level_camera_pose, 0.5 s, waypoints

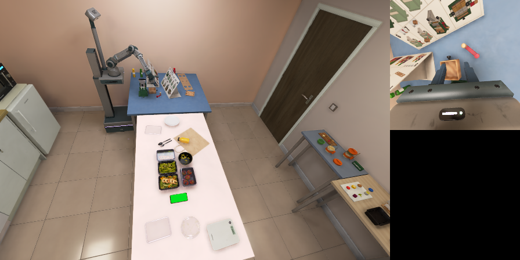R -386 1236 1991, 24 89 39, 18 36 -92, 43. Base. Camera 1430, 9 72 69, 99 -13 0
R403809748524589539518536408043 B500500500

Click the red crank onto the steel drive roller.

R406820738529584546568515429043
